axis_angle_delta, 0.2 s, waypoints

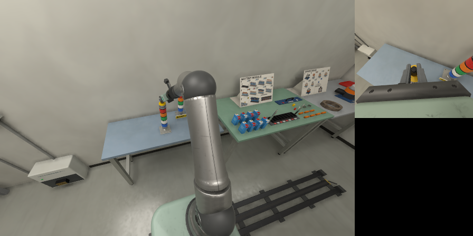R 744 40 1088, 67 39 -64, 50 -87 0, 14. Base. Camera 12 128 1590, 70 -20 -69, -27 -96 0

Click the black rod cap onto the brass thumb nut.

position: 0.0 0.0 0.2; rotation: -0.40 0.91 -0.13 0.2; gripper: 0.8
base: 0.0 0.0 0.0
